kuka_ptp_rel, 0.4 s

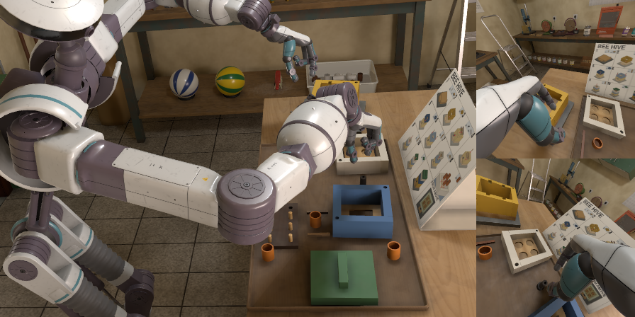R joints 102 28 -84 89 62 -60 36, 821 44 138, -3 0 -100, 86 50 -2, 17, tips 21 32 154, 23 84 155, 9 55 93. L joints 134 75 -113 116 67 -58 89, 704 371 240, 13 -39 -91, -85 -52 11, 30, tips 21 -23 153, 22 -94 155, 9 -54 93. Torso joints 487. Base. Camera 516 -1236 1054, -3 82 -57, 99 -4 -10

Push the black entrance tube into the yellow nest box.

R: PTP_REL {A1 -1.57, A2 -0.99, A3 -0.30, A4 -1.49, A5 -1.44, A6 1.19, A7 -0.06}
R: GRIP(17.7)
L: PTP_REL {A1 -1.36, A2 5.93, A3 1.88, A4 2.35, A5 11.00, A6 11.79, A7 -17.52}
L: GRIP(15.3)
L: SET_thumb({thumb_x 0.3, thumb_y -4.0, thumb_z -0.1})
L: SET_index({index_x 0.3, index_y 4.9, index_z -0.1})
L: SET_middle({middle_x 0.0, middle_y -0.5, middle_z 0.1})
